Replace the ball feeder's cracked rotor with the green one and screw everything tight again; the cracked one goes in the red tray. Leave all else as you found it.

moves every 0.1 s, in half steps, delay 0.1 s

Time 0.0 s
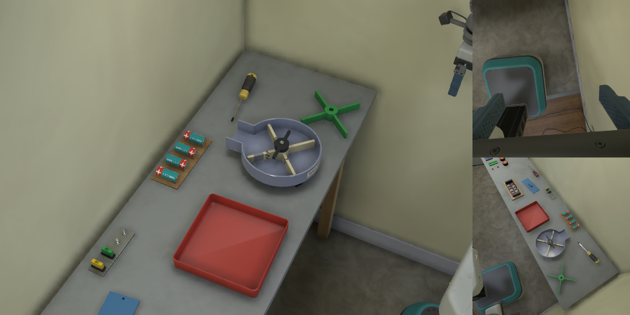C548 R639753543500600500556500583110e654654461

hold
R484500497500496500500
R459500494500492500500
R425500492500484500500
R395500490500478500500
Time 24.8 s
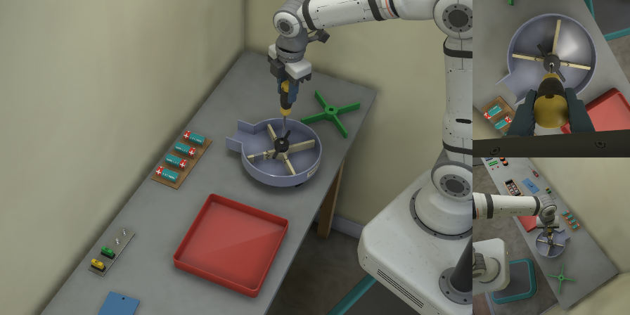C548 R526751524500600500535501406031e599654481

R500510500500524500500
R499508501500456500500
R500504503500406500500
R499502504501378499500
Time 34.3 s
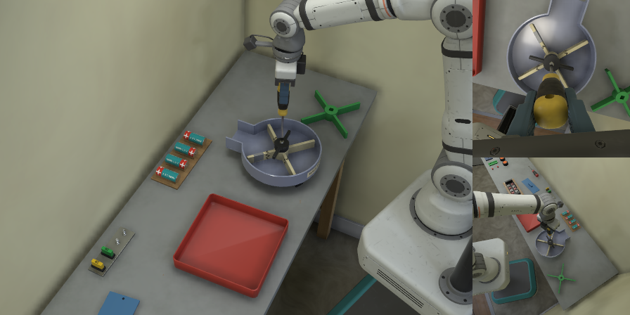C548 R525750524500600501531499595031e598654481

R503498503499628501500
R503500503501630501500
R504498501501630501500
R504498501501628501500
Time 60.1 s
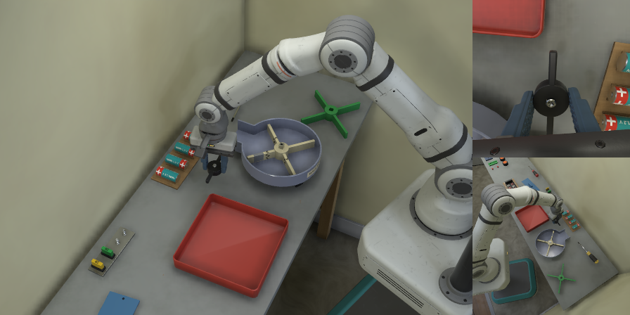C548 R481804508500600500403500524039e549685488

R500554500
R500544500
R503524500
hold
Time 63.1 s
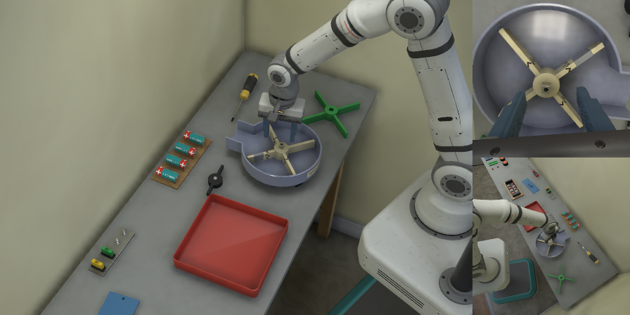C548 R525791524499600500403499524058e578664493

R499564501
R501532499
hold
R499500499
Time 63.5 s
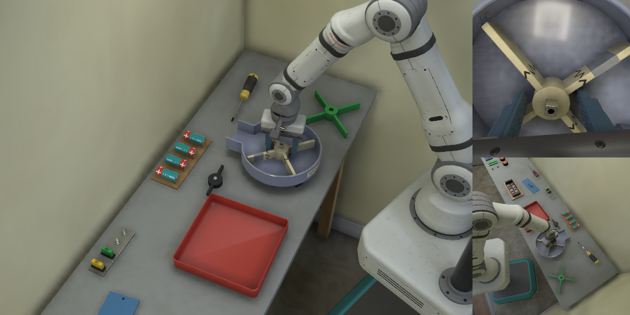C548 R525802524500600500403500524058e573668496

hold
hold
hold
R500500500500500500476
hold
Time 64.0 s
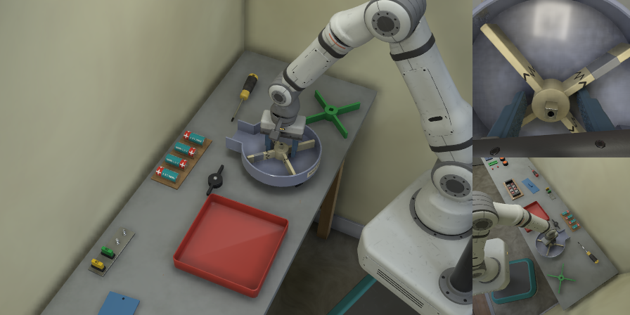C548 R525802524500600500403500524058e573668496

hold
hold
hold
hold
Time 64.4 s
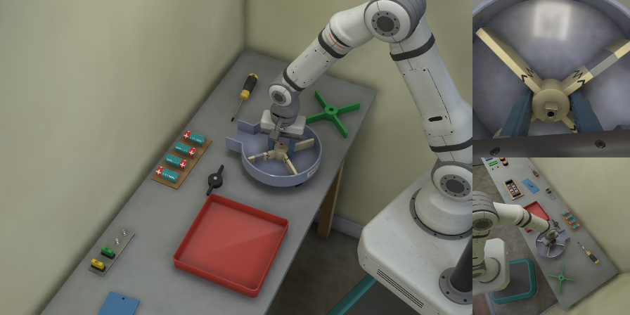C548 R525802524500600500403500525041e573668497

hold
R500500500500496500504
hold
hold
hold
hold
hold
hold
hold
hold
hold
hold
hold
hold
hold
hold
hold
hold
hold
hold
hold
hold
R500498500
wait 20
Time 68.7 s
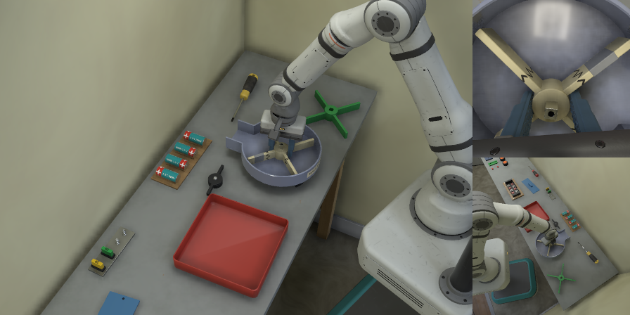C548 R525802525500600500403500526039e573668497

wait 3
R500480500
R500460500
R500438500500496500504
R500418500
R497406494
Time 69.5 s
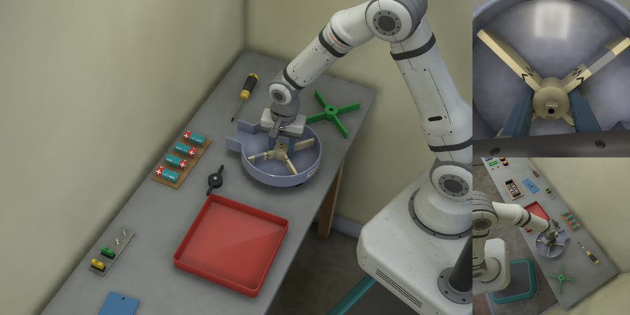C548 R525797525500600500404500527040e577665494

R492406483
R472424443500500503500
R451458402500506500500
R440482377500508500500
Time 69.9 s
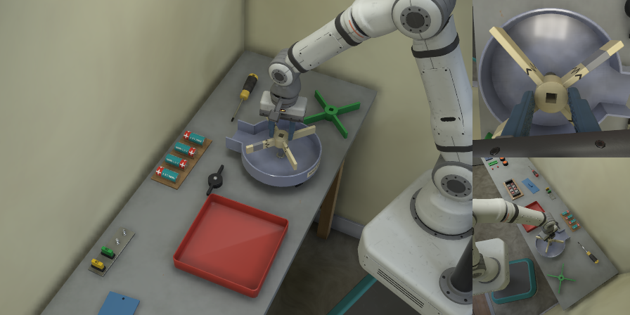C548 R522781517499600500403499525039e583660485

R440492371500508500500
R440498371499510501500
R438500372497510500500
R437500371497508500500
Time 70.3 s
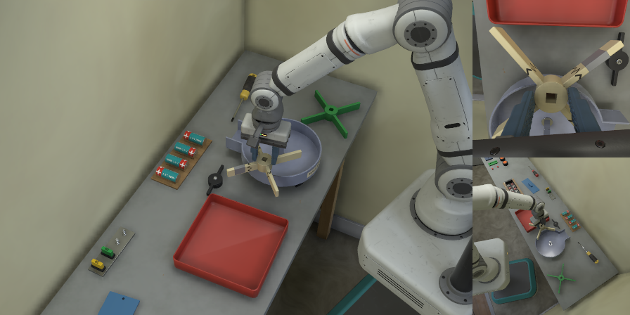C548 R510780492500600501405499531039e578661475

R438500372500508500500
R438506375500508500500
R443516382500508500500
R458528412499506501500
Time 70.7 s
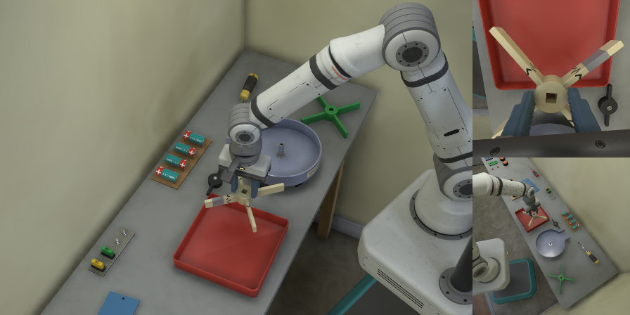C548 R497780466500600501407500536039e569665466

R475536446499504501500
R490526479
R497512494
hold
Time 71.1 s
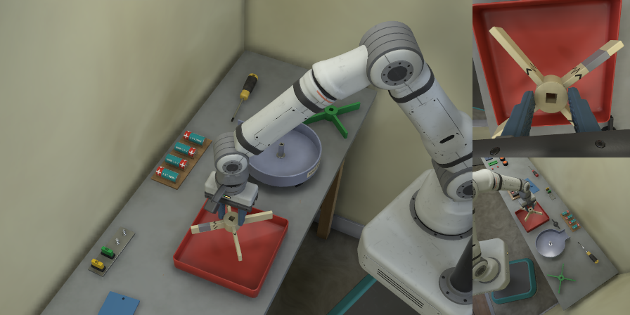C548 R493786456500600500408499539039e565668462

hold
hold
hold
R500522497
R500548497
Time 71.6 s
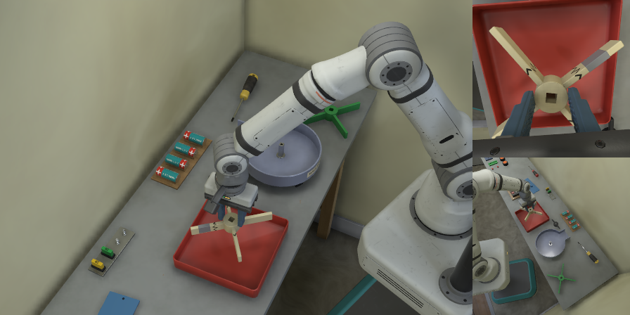C548 R493786456499600500408499539039e564669462

R500578497
R500590497
R503584497
R501564499
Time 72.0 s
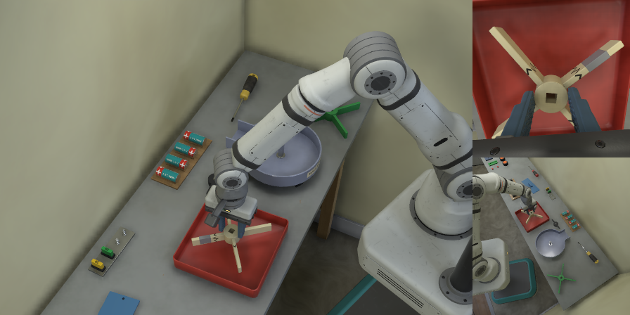C548 R493802456500600500408500539039e555676461

R500542500
R500532500
R500534500
hold
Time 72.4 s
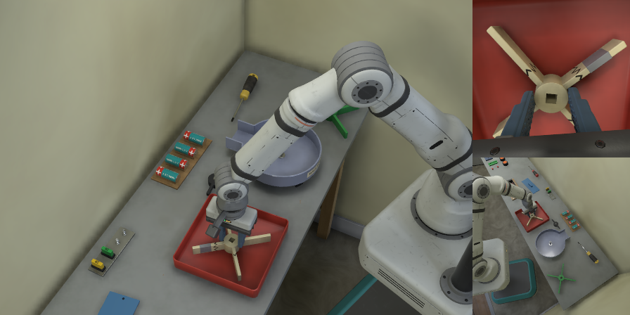C548 R493807456499600500408499539039e552678461

hold
R500518500499500499519
R500506500
R500502500
hold
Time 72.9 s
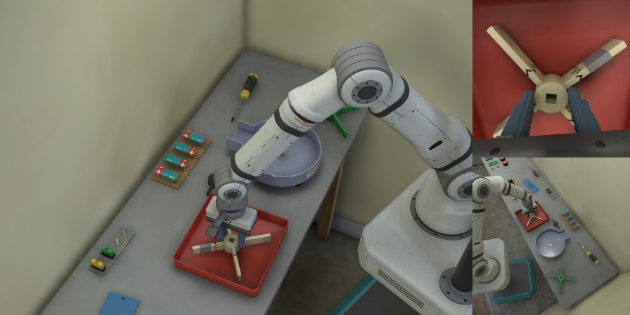C548 R493807456500600500408500539046e553678461

hold
hold
hold
hold
R501476501500500500504
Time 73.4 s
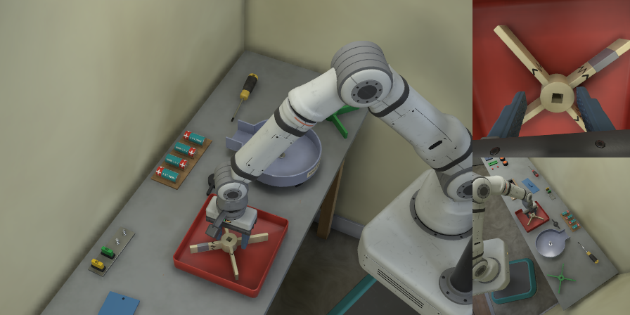C548 R493807456499600500408500539058e553678461

R501444501
R500404500
R504386507
R524400538
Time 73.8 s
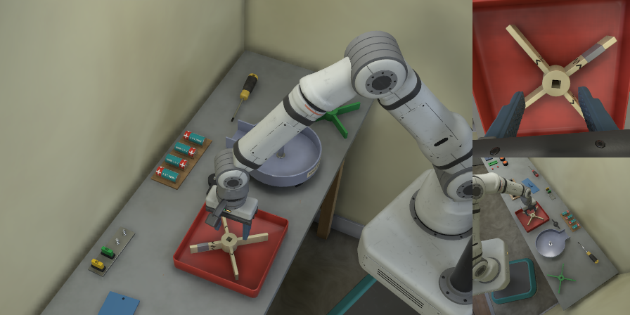C548 R493791456499600500408499538062e562670462

R548430577
R566466604
R572488612
R574500615
